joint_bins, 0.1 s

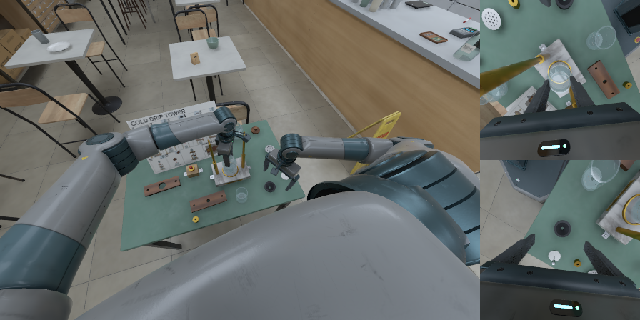R joints 9 62 -44 134 -133 88 -48, 329 -335 101, 0 0 -100, 96 29 0, 128. L joints 69 -5 -96 82 70 -83 -38, 503 -165 142, -1 0 -100, -79 61 1, 52. Torso joints 794. Base. Camera 116 -34 803, 46 -23 -86, -44 -90 0

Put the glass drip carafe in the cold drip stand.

128 128 128 128 128 128 128 255 127 128 127 126 127 129 127 72 128 128 128 128
